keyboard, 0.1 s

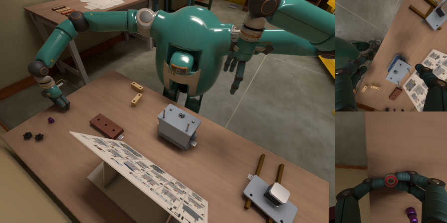R -535 683 602, 1 100 -1, 89 -1 -46, 20, tips 0 -21 129, 12 17 131, -12 16 131. L 245 350 472, 0 100 0, -14 0 -99, 107, tips 0 63 145, 12 -62 146, -12 -62 146. Base. Camera 682, 4 75 66, 100 -6 0

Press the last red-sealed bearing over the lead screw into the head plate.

R> d3 r8 q1 x15
